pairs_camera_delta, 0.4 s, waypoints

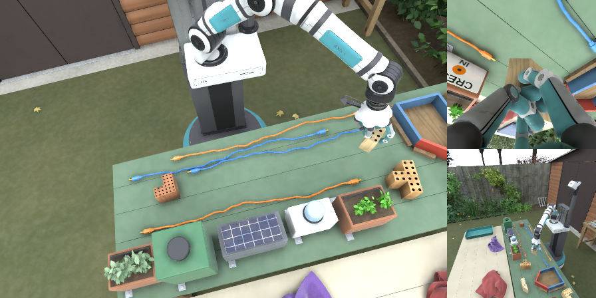R 492 -50 968, 21 57 79, 98 -6 -21, 53, tips 0 30 96, 6 -1 145, 16 22 108, -26 39 147, 15 4 114. Base. Camera 1028, -10 -47 -88

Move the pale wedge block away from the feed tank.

position x=+41 y=+21 z=+55 rotation rx=-0.1 ry=-1.5 rz=-3.2 grip=-15 thumb thumb_x=+0 thumb_y=-2 thumb_z=+5 index index_x=-11 index_y=+11 index_z=-10 middle middle_x=+0 middle_y=+1 middle_z=+0 ring ring_x=+10 ring_y=-12 ring_z=-4 little little_x=+3 little_y=+2 little_z=-7
